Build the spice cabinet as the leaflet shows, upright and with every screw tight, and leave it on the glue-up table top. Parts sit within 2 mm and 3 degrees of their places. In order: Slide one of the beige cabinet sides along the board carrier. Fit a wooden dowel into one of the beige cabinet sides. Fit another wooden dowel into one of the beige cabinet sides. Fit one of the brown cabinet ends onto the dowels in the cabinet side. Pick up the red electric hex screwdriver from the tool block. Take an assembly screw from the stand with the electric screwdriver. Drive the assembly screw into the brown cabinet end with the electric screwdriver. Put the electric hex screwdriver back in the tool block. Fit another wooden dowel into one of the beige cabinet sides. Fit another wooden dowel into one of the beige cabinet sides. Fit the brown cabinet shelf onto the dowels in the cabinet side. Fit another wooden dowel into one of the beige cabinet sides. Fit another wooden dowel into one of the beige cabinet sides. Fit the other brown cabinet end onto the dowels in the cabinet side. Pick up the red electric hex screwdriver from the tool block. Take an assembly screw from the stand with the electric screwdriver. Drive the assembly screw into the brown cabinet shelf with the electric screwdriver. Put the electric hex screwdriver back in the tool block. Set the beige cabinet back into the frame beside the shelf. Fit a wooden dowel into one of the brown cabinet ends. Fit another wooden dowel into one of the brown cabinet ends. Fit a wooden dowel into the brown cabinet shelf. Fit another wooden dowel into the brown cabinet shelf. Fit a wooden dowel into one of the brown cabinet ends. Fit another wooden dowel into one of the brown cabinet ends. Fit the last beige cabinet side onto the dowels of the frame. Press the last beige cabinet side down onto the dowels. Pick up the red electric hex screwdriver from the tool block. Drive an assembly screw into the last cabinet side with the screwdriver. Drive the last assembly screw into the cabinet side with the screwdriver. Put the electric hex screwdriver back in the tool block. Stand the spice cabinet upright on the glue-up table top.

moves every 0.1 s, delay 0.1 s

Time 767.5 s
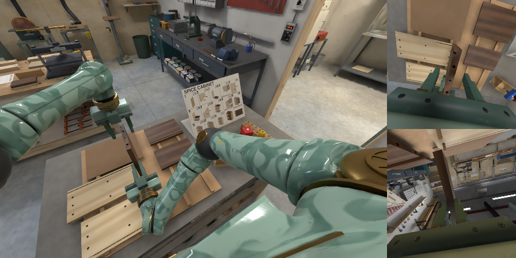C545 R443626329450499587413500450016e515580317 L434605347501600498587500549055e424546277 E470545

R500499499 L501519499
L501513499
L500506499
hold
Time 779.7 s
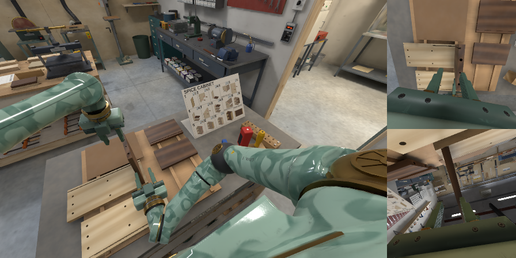C545 R454633326454511588412486455040e531592316 L427603336493599508597505523040e402547266 E470545

R550491523474510511500e555487526 L481519473504527509500
R551490523474511511500e556482523 L481520473504528510500
R550490522474511511500e556477520 L481519474505527510500
R550491521474511511500e557472517 L482519474505527509500
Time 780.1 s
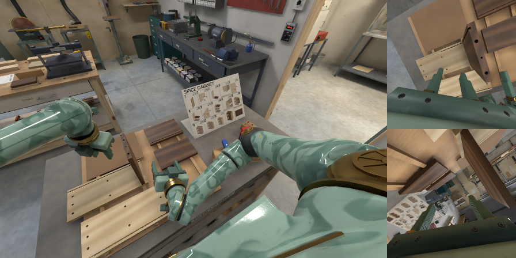C545 R475629335462539584411459479080e554584326 L418611325484597519597519484040e389554253 E470545

R550490521474512510500e558467513 L482519474504527509500
R551490520475513509500e557464507 L483517476504525509500
R550490519476515509500e555463501 L487513481504520507500
R551490520476516508500e554461495 L492509486502514505500
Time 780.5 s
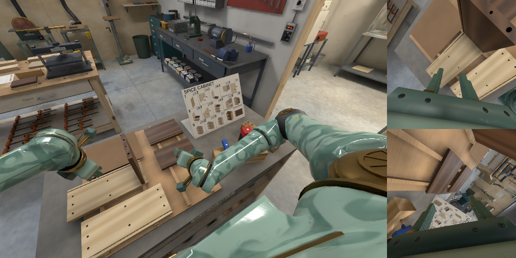C545 R494626343468560573416446508080e573574329 L412618316482594530584531455040e382558242 E470545

R551489520477517506500e551460491 L496504493
R551489519478518505500 L499501499500501501500
R550489518479520503500
R551489519479521502500
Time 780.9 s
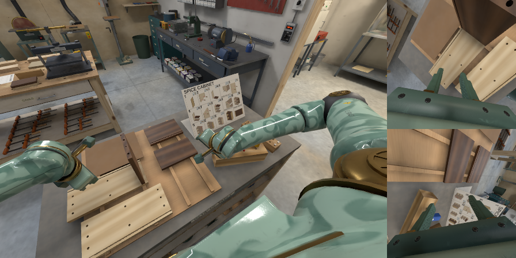C545 R518621352481582554430450550080e598554323 L410620314481593533578534448040e380560236 E470545

R551489518479522501500
R551488518479522500500
R550488517480522499500
R550488517480523499500
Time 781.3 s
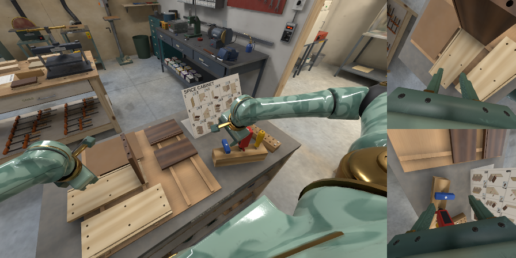C545 R540616360494595531452470582080e609545316 L410620314481593533579534448040e380560237 E470545

R550488517480523499500
R545488515481521499500
R536490511485516499500
R523494507490510500500
